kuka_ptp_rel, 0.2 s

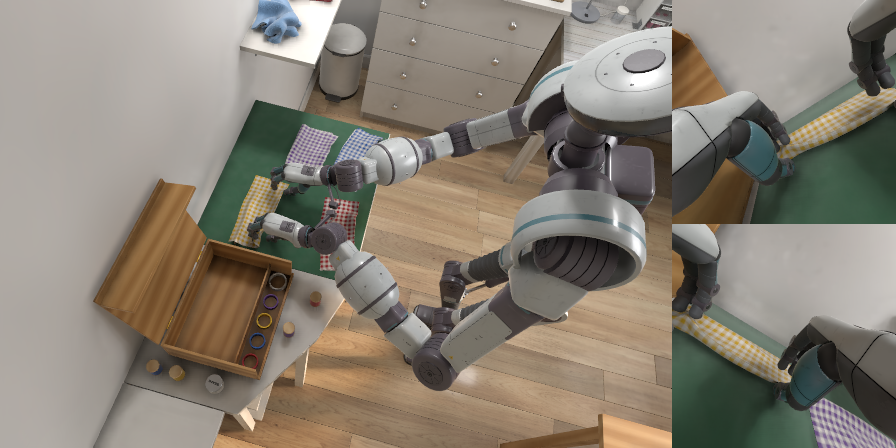R joints 38 25 -45 101 -20 -53 60, 750 -56 30, 48 2 -88, 88 2 48, 24, tips 21 37 152, 30 81 154, 5 82 156. L joints 28 21 -29 103 -19 -49 47, 744 128 31, 48 1 -88, -88 -3 -48, 24, tips 21 -36 153, 30 -83 154, 6 -79 154. Torso joints 521. Base. Camera 440 741 1328, 7 -49 -87, -95 -29 9

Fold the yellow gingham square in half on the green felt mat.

R: GRIP(35.3)
R: SET_thumb({thumb_x 0.1, thumb_y -2.9, thumb_z 0.5})
L: GRIP(34.0)
L: SET_middle({middle_x -0.1, middle_y -4.0, middle_z 0.5})
